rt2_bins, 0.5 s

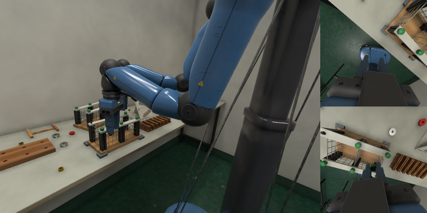R 512 -161 178, 0 -1 -100, 0 -100 1, 17. L 446 84 176, 0 1 -100, 0 -100 -1, 32. Base. Camera 182 565 439, 16 -94 -30, -98 -19 7

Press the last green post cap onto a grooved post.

0 190 197 128 128 128 128 255 128 128 128 128 128 128 169 128 128 128
